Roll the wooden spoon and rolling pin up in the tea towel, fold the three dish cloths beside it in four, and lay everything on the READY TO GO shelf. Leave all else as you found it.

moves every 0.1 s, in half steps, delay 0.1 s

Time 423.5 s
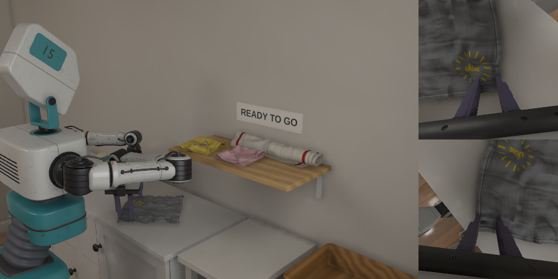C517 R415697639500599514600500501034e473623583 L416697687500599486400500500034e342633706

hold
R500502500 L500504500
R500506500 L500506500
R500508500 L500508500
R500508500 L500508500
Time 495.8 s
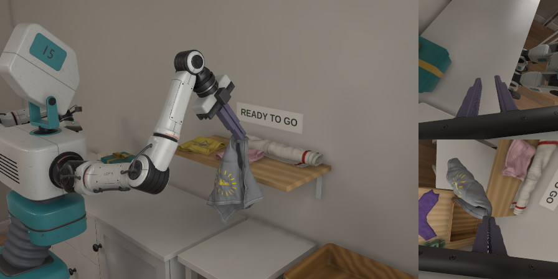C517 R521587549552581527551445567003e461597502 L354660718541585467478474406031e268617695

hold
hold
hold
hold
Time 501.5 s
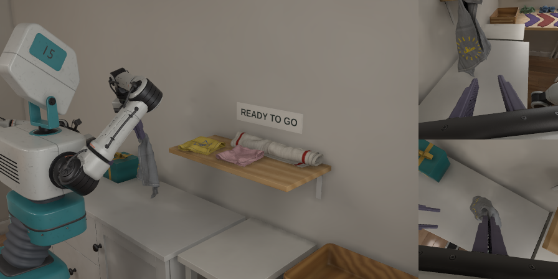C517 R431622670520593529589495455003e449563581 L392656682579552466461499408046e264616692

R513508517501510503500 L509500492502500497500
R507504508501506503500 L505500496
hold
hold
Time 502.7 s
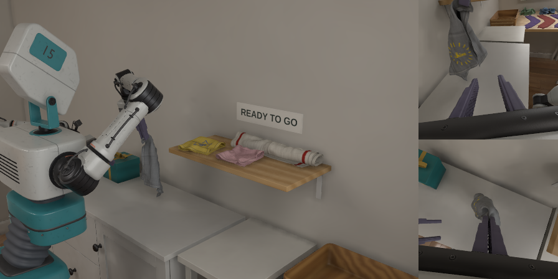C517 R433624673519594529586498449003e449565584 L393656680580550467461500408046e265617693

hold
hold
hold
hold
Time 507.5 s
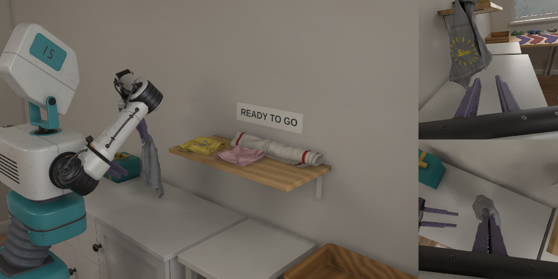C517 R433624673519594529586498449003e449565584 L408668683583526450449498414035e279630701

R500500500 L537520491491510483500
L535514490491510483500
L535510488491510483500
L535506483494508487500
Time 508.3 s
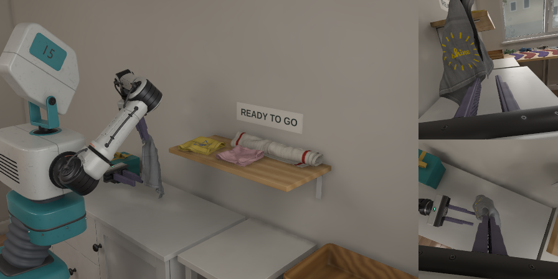C517 R433624673519594529586498449003e449564584 L424673677579506439439500421035e299648703

L537502471
L534502473
L524500479
L516500484
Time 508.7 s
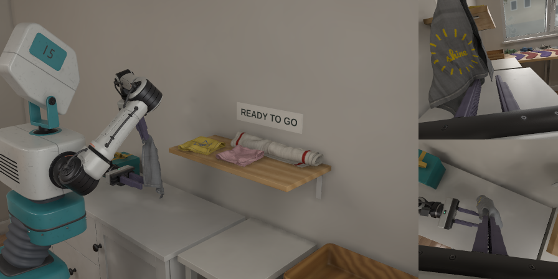C517 R433624673519594529586498449003e449564584 L432674670579507440439500420035e305651703

L508500493
hold
L500500500
hold
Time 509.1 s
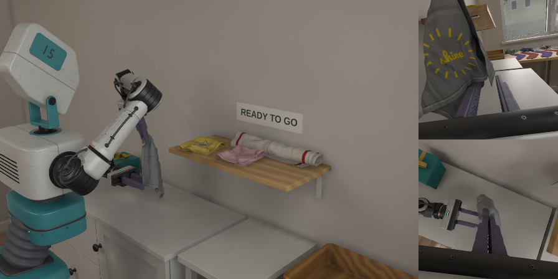C517 R433624673519594529586498449003e449564584 L433674669579507440440500420035e307652703

hold
hold
hold
hold
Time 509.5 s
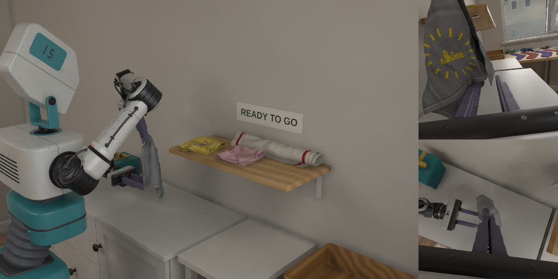C517 R433624673519594529586498449003e449564584 L433674669579507440440500420035e307652703

hold
L500500500500500500496
hold
hold
hold
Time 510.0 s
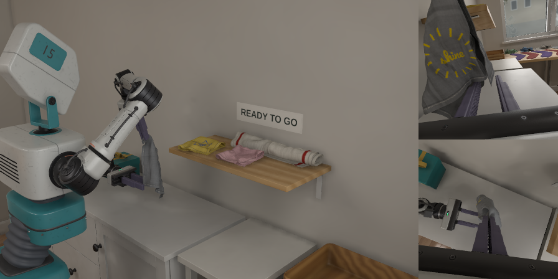C517 R433624673519594529586498449003e449564584 L433674669579507440440500420035e307652703

hold
L500500500500500500496
hold
L500500500500500500496
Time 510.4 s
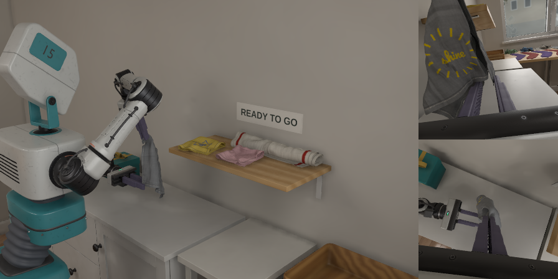C517 R433624673519594529586498449003e449564584 L433674669579507440440500420027e307652703

hold
L500500500500500500496
hold
L500500500500500500496
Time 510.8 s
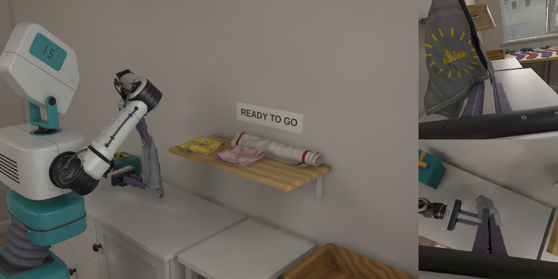C517 R433624673519594529586498449003e449564584 L433674669580507440440500420019e307652703

hold
L500500500500500500496
hold
L500500500500500500497
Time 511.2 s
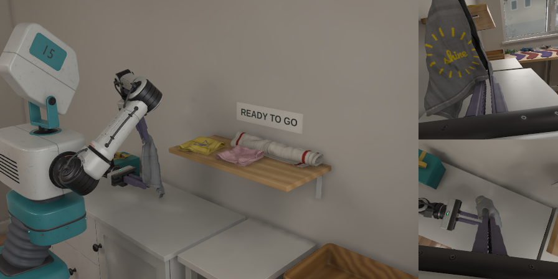C517 R433624673519594529586498449003e449564584 L433674669580507440440500420011e307652703

hold
L500500500500500500497
hold
hold
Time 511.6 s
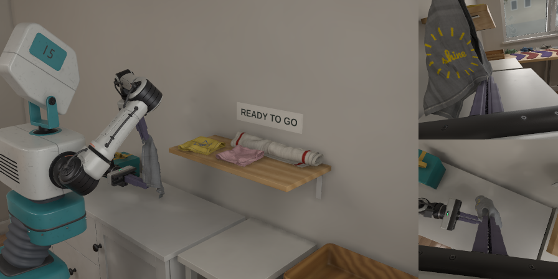C517 R433624673519594529586498449003e449564584 L433674669580507440440500420002e307652703

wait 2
L500500500500500500506
R500500500500498500500 L497500501
R500500500499494497500 L486498504501500503500
R499500502498490496500 L475496511502498504500
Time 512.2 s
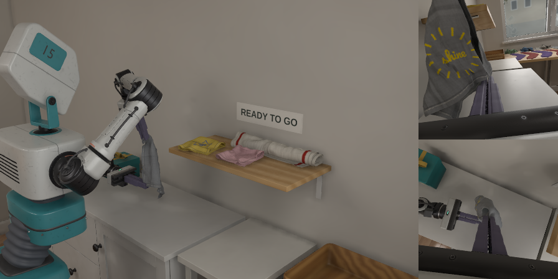C517 R433624673519594529586498450003e449564584 L433674669580507440440500420002e306652703

R498500503498486496500 L462492518505498507500
R500500504497482494500 L453488522507498508500e457456510
R501502505495476493500 L446484529509498512500
R501502505495474493500 L444480533509498512500
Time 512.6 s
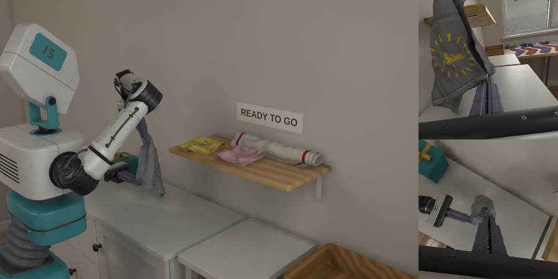C517 R433624674520594529592493461003e449564585 L424672673580514442441500419002e299646704

R501502505496474491500 L448478535509498512500
R500502507496472491500 L453478538511498513500
R500502507494470490500 L458476541513498514500
R502502508494468490500 L461474544514498515500
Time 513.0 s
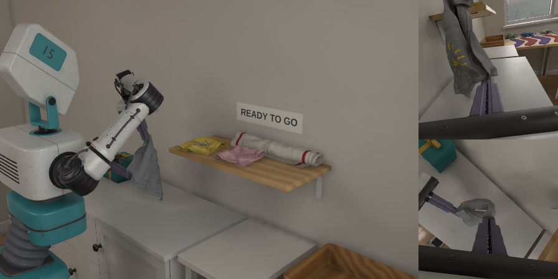C517 R433625675520594529597486481003e450566586 L413667682579527445443501418002e288634705

R503502511494468490500 L464470546516498516500
R503504511494468490500 L468468548516498516500
R503506511494466490500 L471468550515498518500
R505506512494466490500 L476466551515498518500
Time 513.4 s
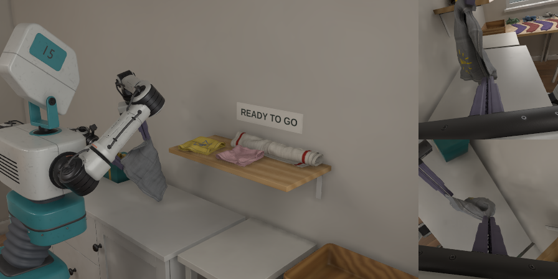C517 R434626677520593530597478506003e450568588 L405661692576543451444504417002e282626704

R505504512494468490500 L482464547518498517500
R505504512493468492500 L484462544518498517500
R505506512494468490500 L488462541516498516500
R505506512494466490500 L493464537517498514500
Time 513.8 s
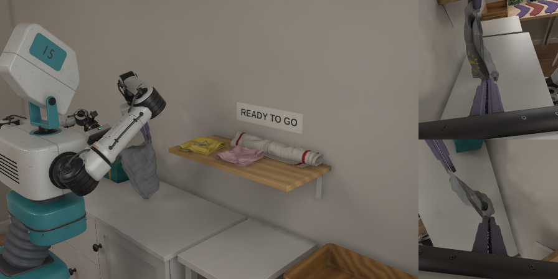C517 R435627680518594530591472532003e451570590 L401652702570558459445508417002e283621704

R505506512494466490500 L496466535520500514500
R506508510494468490500 L498464536520500514500
R507508511495468488500 L501462535518500513500e531474511
R506508513495468488507 L502462536518500513500e531472511
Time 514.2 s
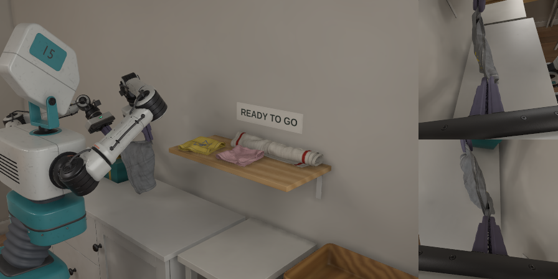C517 R436628682518593531577467554003e451573592 L400645710564570468444513418002e288617707

R505510512494468490500 L504464537520500514500e535472511
R505510512494468490500 L506466533520500514500
R507508511494470490500 L508466530517500510500
R507508508495476493500 L508470526514500508500
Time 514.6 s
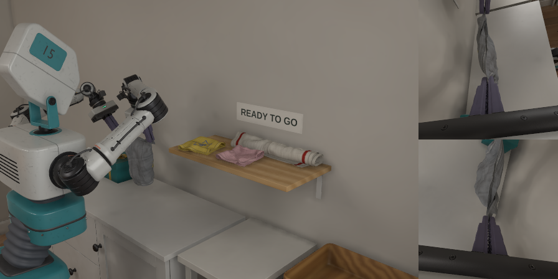C517 R437630685517593532559464573003e452575594 L402637717556580478442519421002e296611709

R506506506497484494500 L508478518510500506500
R505504503499490495500 L506484510509500505500
L501492505
R503502499498498499500
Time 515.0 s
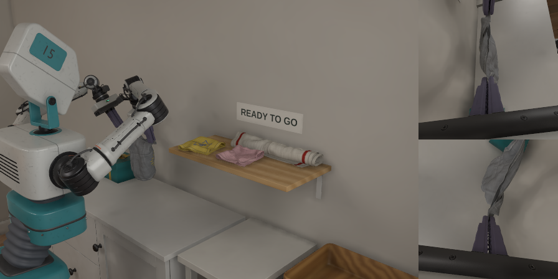C517 R438631687517593532548464580003e452577595 L403632721553584484441523422002e302607710

hold
R502500497
R502500497
hold
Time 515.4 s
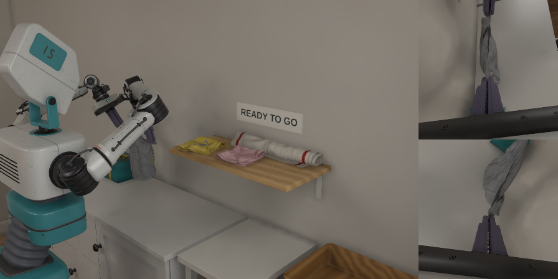C517 R438631687517593532547464580003e452577595 L403632721553584484441523422002e303607711

hold
hold
hold
hold
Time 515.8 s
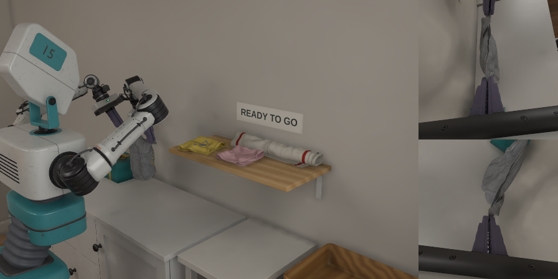C517 R438631687517593532547464580003e452577595 L403632721553584484441523422002e303607711

hold
hold
hold
hold
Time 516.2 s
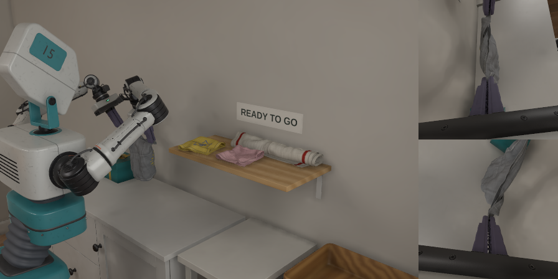C517 R438631687517593532547464580003e452577595 L403632721553584484441523422002e303607711

hold
hold
R502500497502516504500 L501502498
R502500497504532509500 L505502496
R504500498507546516500 L506500494
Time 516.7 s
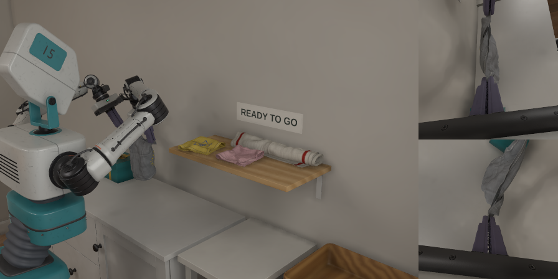C517 R438631687517593532551464578003e452577595 L404632721553584485441523422002e303607711

R503500499510558519500e492488498 L504500493
R501500498511562520500 L504500493
R498500499511562520500 L506500494
R500500500510562522500
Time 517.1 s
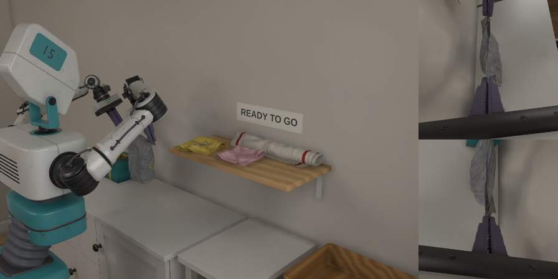C517 R438631686518593532581468549003e451575594 L405632720553584484441523422002e303607711

R500500500510562522500
R500500500511562520500
R500500500511562520500
R500500500511562520500
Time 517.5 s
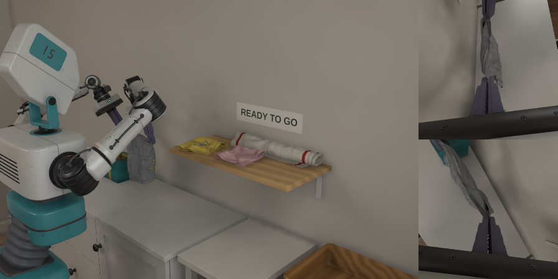C517 R438631686517593531598481504003e450574594 L405632719553584484441523422002e304607711

R500500500511564520500
R500500500511564520500
R500500500511562520500e490486497
R500498500511562520500
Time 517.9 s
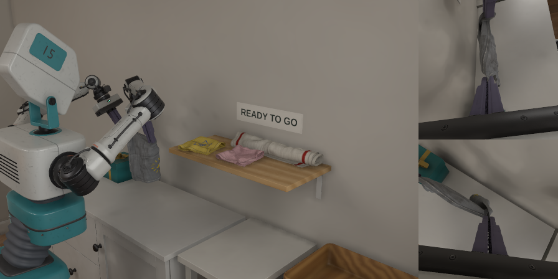C517 R438632686518593531590497456003e449572594 L405632719553584484441523422002e304607711

R500500500513562521500
R500500500513562521500
R501500498510562522500
R500500500510562522500
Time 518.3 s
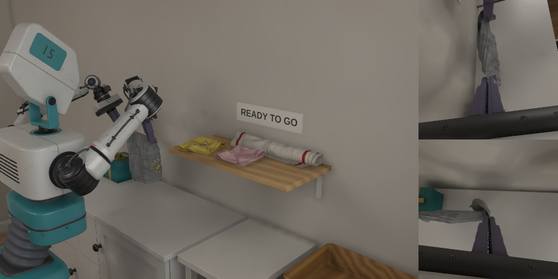C517 R438631687518593532560516421003e448570593 L405632719553584484441523422002e304607711

R500500500511564520500
R500500500511564520500
R500500500511560520500
R500500500509548517500
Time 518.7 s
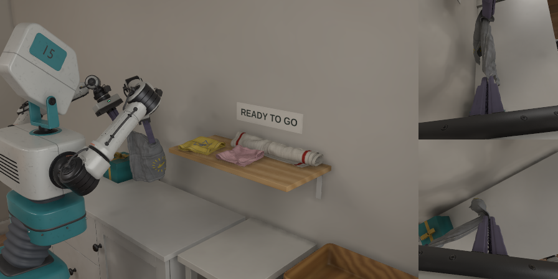C517 R438631686518593531514529405003e446568593 L405632719553584484441523422002e304607711

R500500500505536512500
R500500500503520506500
hold
hold
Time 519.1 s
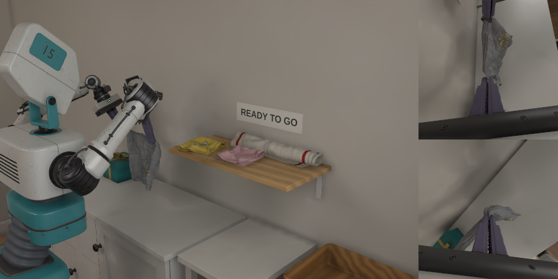C517 R438631687517593531484534407003e445567593 L405632719553584484441523422002e304607711

hold
hold
hold
hold
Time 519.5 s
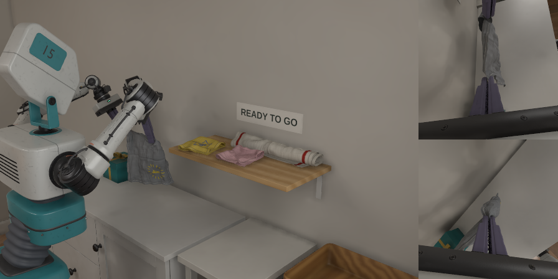C517 R438631687517593531484534407003e445567593 L405632719553584484441523422002e304607711

hold
hold
hold
hold
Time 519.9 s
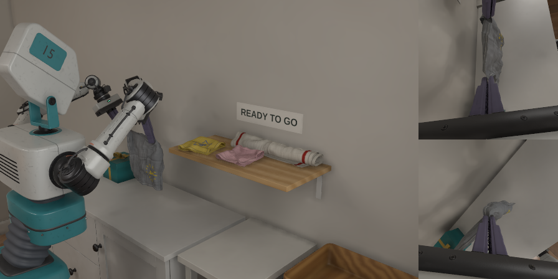C517 R438631687517593531484534407003e445567593 L405632719553584484441523422002e304607711

hold
hold
hold
hold
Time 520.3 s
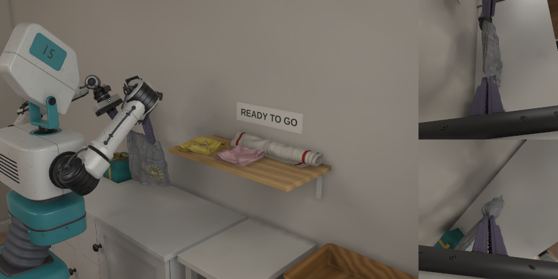C517 R438631687517593531484534407003e445567593 L405632719553584484441523422002e304607711

hold
hold
hold
hold
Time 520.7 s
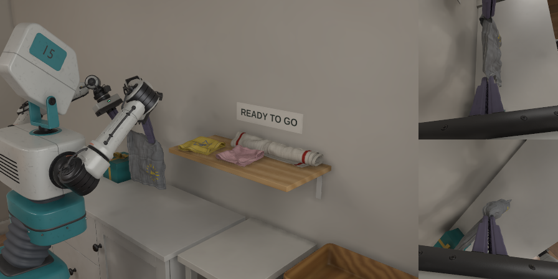C517 R438631686517593531484534407003e445567593 L405632719553584484441523422002e304607711

hold
hold
hold
hold
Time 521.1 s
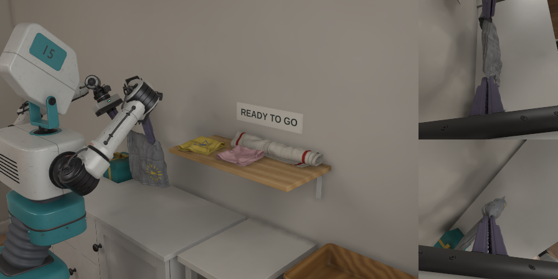C517 R438631687517593531484534407003e445567593 L405632719553584484441523422002e304607711

hold
hold
hold
hold
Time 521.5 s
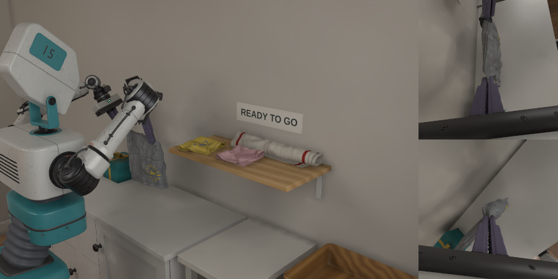C517 R438631687517593531484534407003e445567593 L405632719553584484441523422002e304607711

hold
hold
hold
hold
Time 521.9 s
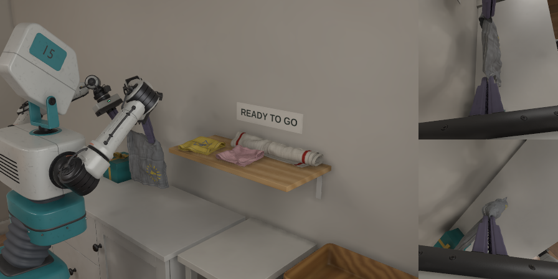C517 R438631687517593531484534407003e445567593 L405632719553584484441523422002e304607711

hold
hold
hold
hold
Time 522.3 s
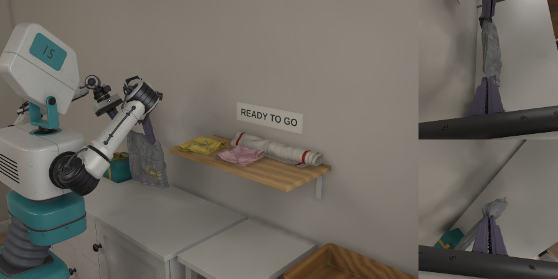C517 R438631687517593531484534407003e445567593 L405632719553584484441523422002e304607711

hold
hold
hold
hold
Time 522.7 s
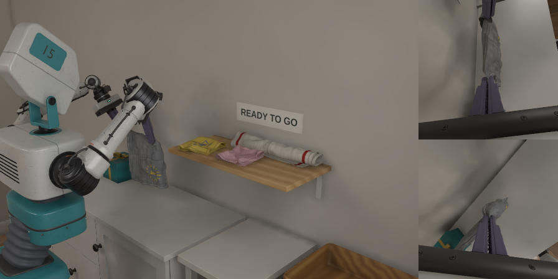C517 R438631687517593531484534407003e445567593 L405632719553584484441523422002e304607711

hold
hold
hold
hold
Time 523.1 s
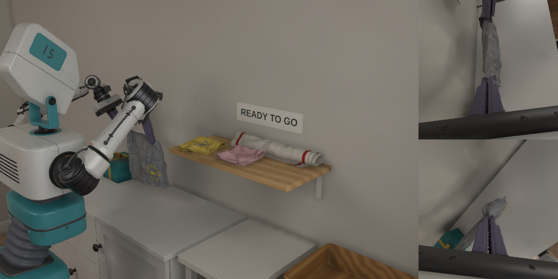C517 R438631687517593531484534407003e445567593 L405632719553584484441523422002e304607711

hold
hold
hold
hold
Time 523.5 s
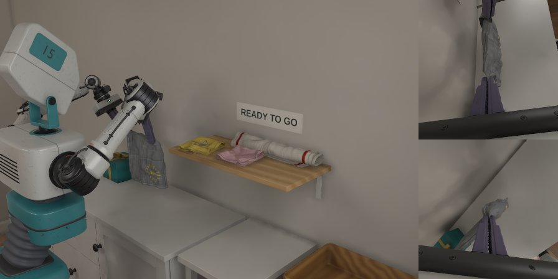C517 R438631687517593531484534407003e445567593 L405632719553584484441523422002e304607711

hold
hold
hold
hold
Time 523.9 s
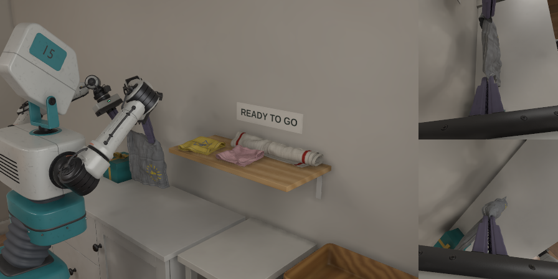C517 R438631687517593531484534407003e445567593 L405632719553584484441523422002e304607711

R498508499 L497508501
R498520499499500502500 L496520500499502502500
R498532496 L491532500
R495542493497500501500 L488540498497500501500
R490546490496500502500e503506502 L483544493496500502500
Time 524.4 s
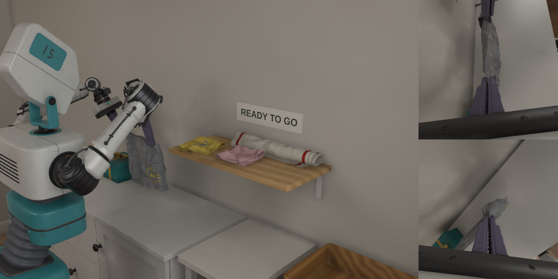C517 R438635686517594531484534407003e446568593 L404636719552584483440522423002e302608711

R486548485497500505500 L479546488498502503500
R481546477497500505500 L474546481498504503500
R475542472495498504500 L471542474498504503500
R469538469495498504500 L467538470498502503500
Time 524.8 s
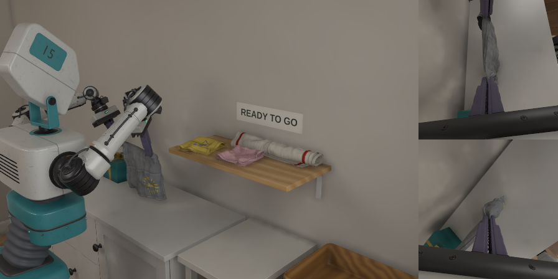C517 R434646683514595529484531406003e448569593 L400646716550585481439519423002e297612710

R467538465495498504500 L464538466497502505500
R467538465494498506500 L464538466497504505500
R469538466494498506500 L464538466497504505500
R469540466494498506500 L466540467497502505500
